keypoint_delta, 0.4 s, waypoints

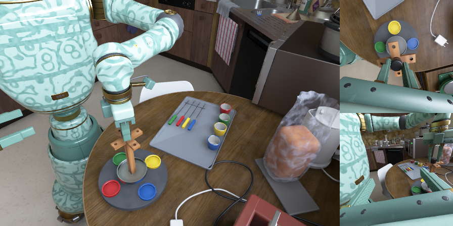R -391 386 420, 72 7 69, 69 -11 -71, 110. L -120 422 420, 0 100 0, 35 0 -94, 27. Base. Camera 648, 1 64 77, 100 -1 0

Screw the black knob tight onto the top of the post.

R500500500 L500499500472501503530501495 B500500500
